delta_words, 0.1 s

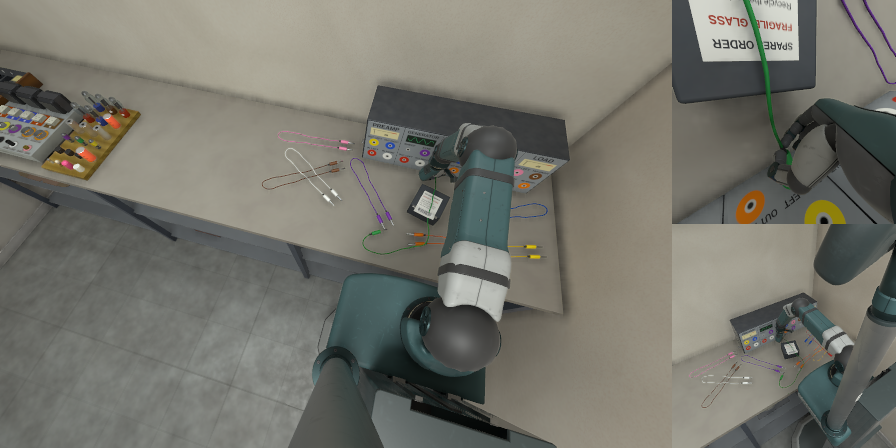R 420 885 617, 67 69 30, -73 67 10, 1, tips 18 33 107, 19 53 108, 6 44 74. Base. Camera 1778, 0 91 41, 100 0 0

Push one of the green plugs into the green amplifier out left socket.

R right 0 tipaway 0 close 1t500509496i501494496m500500497 B500500500
